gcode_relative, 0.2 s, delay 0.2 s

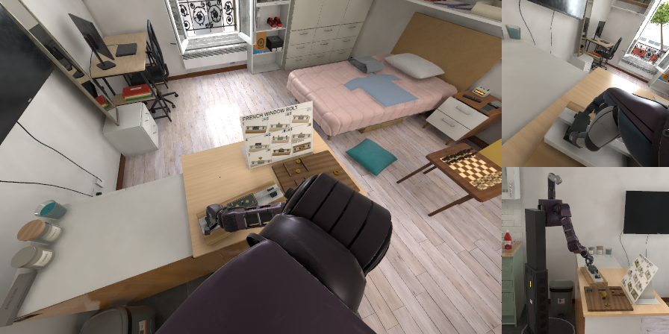R 382 -106 88, 15 36 -92, 93 -36 1, 20, tips 16 17 104, 13 60 105, 5 38 53, -9 36 47, -18 35 43. Base. Head -48 55. Camera 94 -56 810, 39 -43 -82, -74 -67 0

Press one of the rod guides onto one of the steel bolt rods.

G91 G1 X0.2 Y0.7 Z7.0 A0.0 B0.0 C0.0 S4.6
